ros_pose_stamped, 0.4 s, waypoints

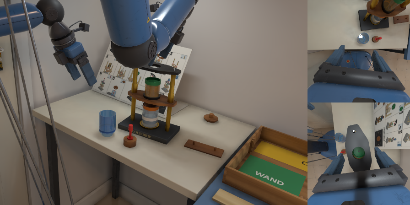R 517 -60 279, -2 37 -93, 99 12 3, 92. L 326 86 211, 38 -16 -91, -17 -98 10, 82. Base. Camera -289 -592 540, 76 50 -40, 58 -81 8
right_pose: {position: {x: 0.5170, y: -0.0596, z: 0.2792}, orientation: {x: -0.650, y: -0.736, z: -0.136, w: 0.130}}
right_gripper: {position: 0.0921}
left_pose: {position: {x: 0.3257, y: 0.0863, z: 0.2114}, orientation: {x: 0.974, y: -0.075, z: 0.202, w: 0.067}}
left_gripper: {position: 0.0824}
base: {forward: 0.0000, left: 0.0000, turn_left: 0.000}

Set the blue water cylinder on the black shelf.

right_pose: {position: {x: 0.5532, y: -0.0916, z: 0.3024}, orientation: {x: -0.734, y: -0.649, z: -0.180, w: 0.088}}
right_gripper: {position: 0.0521}
left_pose: {position: {x: 0.3502, y: 0.0518, z: 0.1524}, orientation: {x: 0.975, y: -0.108, z: 0.192, w: 0.029}}
base: {forward: -0.0005, left: 0.0001, turn_left: 0.000}
